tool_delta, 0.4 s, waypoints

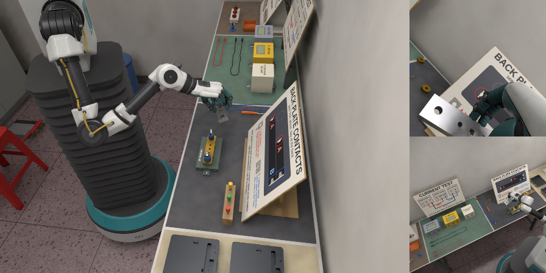R 20 680 818, 33 94 -5, 94 -33 10, 28, tips 15 25 124, 24 68 125, 7 68 125, -10 43 55, -22 42 50. Base. Camera 877, -4 71 70, 100 5 0

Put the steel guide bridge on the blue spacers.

R457440549533505523485t503529489i498484495m499486494r500499500l500500500 B500500500
